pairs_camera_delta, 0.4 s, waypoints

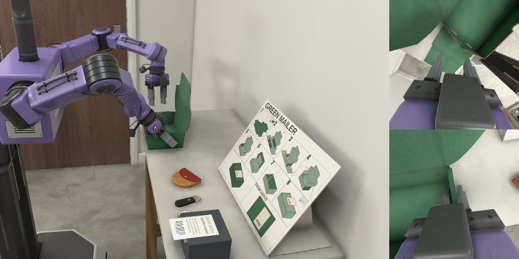R -85 48 1425, 64 66 39, 21 34 -92, 18. L -161 -120 1611, -1 96 29, -75 18 -63, 51. Base. Camera 1606, 6 -89 -46

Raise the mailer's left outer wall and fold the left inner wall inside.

R: position x=+3 y=+6 z=+3 rotation rx=-0.5 ry=+1.0 rz=-1.0 grip=-2 | L: position x=-4 y=-3 z=+26 rotation rx=+1.4 ry=-18.5 rz=-5.7 grip=-3 | base forward=+0 left=+0 turn_left=+0.0
